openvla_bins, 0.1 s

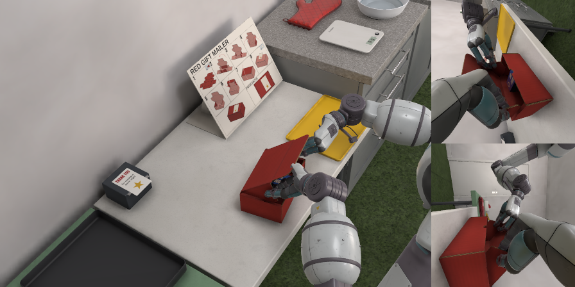R 252 30 1685, -87 40 30, -18 31 -93, 1, tips 20 35 153, 29 58 153, 6 55 152. L 171 138 1581, -74 34 58, -25 67 -70, 3, tips 21 -39 153, 29 -55 152, 7 -70 151. Base. Camera 1338, -8 -72 -69

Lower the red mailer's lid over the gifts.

129 127 129 128 128 128 1 128 128 128 128 128 128 128 128 128 128 128 128 128 128 128 0 128 128 128 128 128 128 128 128 128 128 128 128
